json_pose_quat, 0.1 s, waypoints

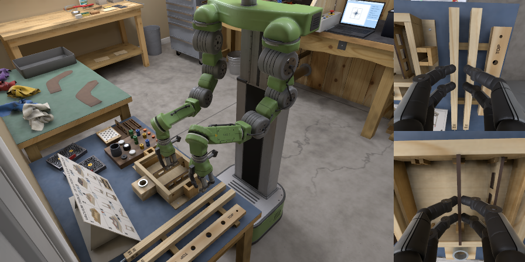R 461 -105 734, 0 0 -100, 0 100 0, 0, tips 18 -7 146, 18 9 146, -18 8 146, -18 -8 146. L 479 167 819, 0 0 -100, 1 100 0, 12, tips 18 14 147, 18 -14 146, -18 -14 146, -18 14 146. Base. Camera 960 762 1663, -50 -63 -60, -75 66 -6
{"right": {"position": [0.461, -0.105, 0.734], "rotation": [0.001, 0.001, -1.000, 0.001], "gripper": 0.000, "thumb": [0.018, -0.007, 0.146], "index": [0.018, 0.009, 0.146], "middle": [-0.018, 0.008, 0.146], "ring": [-0.018, -0.008, 0.146]}, "left": {"position": [0.479, 0.167, 0.819], "rotation": [0.000, -0.003, -1.000, 0.000], "gripper": 0.012, "thumb": [0.018, 0.014, 0.147], "index": [0.018, -0.014, 0.146], "middle": [-0.018, -0.014, 0.146], "ring": [-0.018, 0.014, 0.146]}, "base": [0.000, 0.000, 0.000]}

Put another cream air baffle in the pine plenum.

{"right": {"position": [0.461, -0.105, 0.706], "gripper": 0.001, "thumb": [0.018, 0.009, 0.138], "index": [0.019, -0.016, 0.132], "middle": [-0.018, -0.014, 0.135], "ring": [-0.017, 0.016, 0.132]}, "left": {"rotation": [-0.004, -0.001, -1.000, 0.005], "gripper": 0.014, "index": [0.018, -0.014, 0.147], "middle": [-0.018, -0.014, 0.147], "ring": [-0.018, 0.014, 0.147]}, "base": [0.000, -0.001, 0.001]}
